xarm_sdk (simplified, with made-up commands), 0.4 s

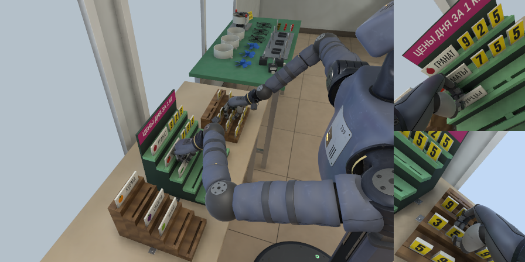R 452 -513 892, 24 -3 -97, 96 -13 24, 19, tips 15 30 124, 24 64 125, 7 64 125, -10 40 66, -21 39 60. L 581 -123 952, 10 -2 -99, -99 12 -10, 1, tips 14 -38 124, 23 -54 125, 6 -54 125, -10 -43 56, -22 -41 51. Base. Camera 333 587 1729, 20 -74 -64, -97 -23 -4
right.set_servo_cartesian([451.8, -513.0, 892.2, 166.1, -0.1, 82.6])
right.set_gripper_position(169)
right.move_thumb(15.2, 29.7, 124.1)
right.move_index(23.8, 63.6, 125.3)
right.move_middle(6.6, 64.0, 125.3)
right.move_ring(-9.8, 39.9, 66.3)
right.move_little(-21.0, 38.7, 59.8)
left.set_servo_cartesian([581.3, -122.6, 951.6, -174.0, -0.4, -96.8])
left.set_gripper_position(6)
left.move_thumb(14.4, -38.2, 123.8)
left.move_index(22.8, -53.6, 125.3)
left.move_middle(6.0, -54.1, 124.7)
left.move_ring(-10.5, -42.7, 55.9)
left.move_little(-22.0, -41.5, 51.1)
base.move(0.0, 0.0, 0.0)

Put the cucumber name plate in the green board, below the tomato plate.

right.set_servo_cartesian([451.8, -514.8, 892.3, 169.1, 0.0, 82.2])
right.set_gripper_position(78)
right.move_thumb(15.3, 34.9, 124.1)
right.move_index(23.9, 56.9, 125.4)
right.move_middle(6.6, 57.3, 125.3)
right.move_ring(-9.9, 39.9, 65.9)
right.move_little(-20.8, 38.6, 59.9)
left.set_servo_cartesian([581.0, -122.0, 953.5, -167.9, -0.3, -97.5])
left.set_gripper_position(17)
left.move_thumb(14.5, -36.4, 123.9)
left.move_index(23.0, -55.4, 125.2)
left.move_middle(5.9, -55.7, 124.7)
left.move_ring(-10.7, -42.9, 55.6)
left.move_little(-21.2, -40.7, 51.6)
base.move(-0.1, 0.0, 0.0)
